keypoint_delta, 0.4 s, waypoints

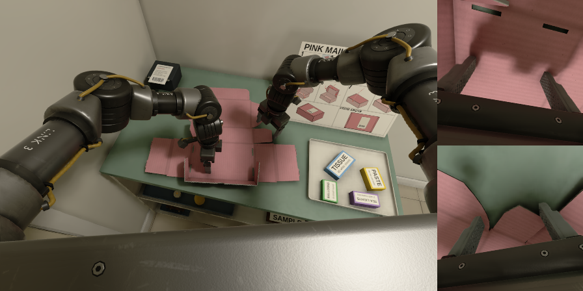R 194 695 481, -3 100 5, 60 6 -80, 85. L -35 714 355, -1 100 0, 6 0 100, 100. Base. Camera 728, 0 87 50, 100 0 0

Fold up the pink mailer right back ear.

R459468505500499496493500502 L499517500501500505502500496 B500500500
